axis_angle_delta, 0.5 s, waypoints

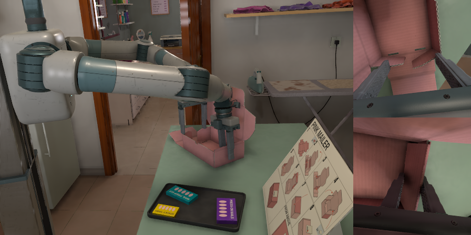R 697 -109 34, 3 -12 -99, 27 -95 12, 35. L 624 107 84, 0 -1 -100, -97 -23 0, 103. Base. Camera 228 -1166 610, 23 92 -33, 96 -26 -6

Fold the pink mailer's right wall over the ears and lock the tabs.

right position: 0.3 -0.6 -0.4; rotation: 0.95 0.31 -0.03 3.9; gripper: 0.8
left position: 0.0 0.2 -1.4; rotation: 0.89 -0.45 0.04 0.5; gripper: 10.4
base: 0.0 0.0 0.0
